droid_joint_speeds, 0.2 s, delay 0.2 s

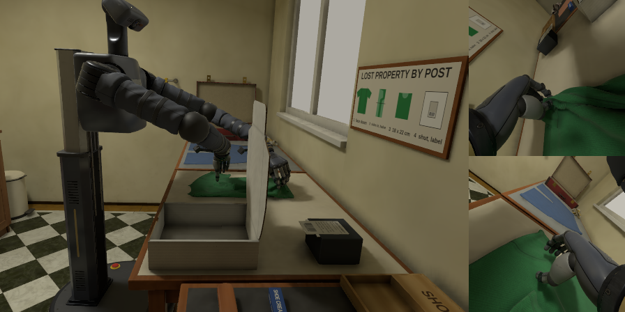R joints 69 13 -104 85 98 -23 -34, 428 150 33, -1 24 -97, -3 97 24, 52, tips 15 14 125, 21 80 125, 4 80 125, -12 81 122, -27 83 109. L joints 67 16 -87 56 97 -26 -48, 685 -13 52, 30 -13 -94, -35 91 -23, 0, tips 18 -48 121, 25 -60 126, 3 -50 123, -13 -49 122, -28 -52 109. Torso joints 688. Base. Camera 495 -1186 442, 0 97 -23, 100 1 5

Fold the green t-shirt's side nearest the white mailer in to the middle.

[0.00, 0.00, 0.00, 0.00, 0.00, 0.00, -0.01, 0.46, 0.000, 0.000, 0.000, 0.000, 0.000, 0.000, 0.000, 0.000, 0.000, 0.000, 0.000, 0.000, 0.000, 0.000, 0.000, -0.29, 0.08, 0.44, -0.06, 0.37, -0.11, -0.69, 1.00, 0.000, 0.000, 0.000, 0.000, 0.000, 0.000, 0.000, 0.000, 0.000, 0.000, 0.000, 0.000, 0.000, 0.000, 0.000, 0.000, 0.000, 0.000, 0.00]
